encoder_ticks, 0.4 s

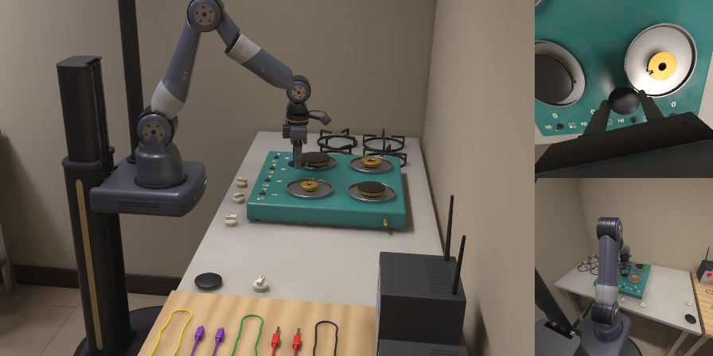R joints -8 30 95 0 55 -3, 473 58 965, 0 0 -100, 18 -98 0, 53. Torso joints 522. Base. Camera 650 -1717 1650, -14 91 -38, 99 15 0
1959,2394,3124,2051,2674,2019,53,522,0,0,2048

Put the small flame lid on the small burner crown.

2060,2459,3010,2048,2722,1920,41,522,0,0,2048
